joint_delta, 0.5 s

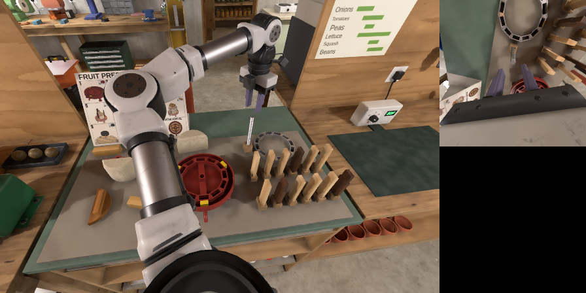R joints -23 110 85 82 71 97 -2, 765 -198 1113, 0 0 -100, -86 -51 0, 35. Torso joints 674. Base. Camera 250 -11 1467, 69 -10 -72, -14 -99 0

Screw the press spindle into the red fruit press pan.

R498489510511513482498500 B500500500
